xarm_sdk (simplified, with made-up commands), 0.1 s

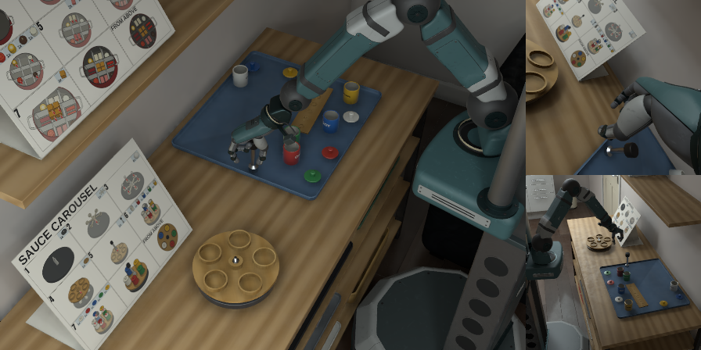R 524 324 160, 0 0 -100, 84 55 0, 27, tips 15 18 124, 15 75 125, 7 44 74. Base. Camera -294 1330 1473, 42 -55 -73, -79 -61 0
arm.set_servo_cartesian([523.6, 323.9, 159.7, 179.8, -0.1, 123.3])
arm.set_gripper_position(235)
arm.move_thumb(14.9, 17.9, 124.3)
arm.move_index(14.5, 75.0, 125.0)
arm.move_middle(6.7, 43.8, 73.8)
base.move(0.0, 0.0, 0.0)

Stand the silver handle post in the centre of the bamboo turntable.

arm.set_servo_cartesian([553.2, 274.6, 165.5, 179.9, -0.1, 117.8])
arm.set_gripper_position(231)
arm.move_thumb(15.0, 17.2, 124.3)
arm.move_index(14.5, 75.2, 125.0)
arm.move_middle(6.7, 43.2, 73.2)
base.move(0.3, 0.0, 0.0)
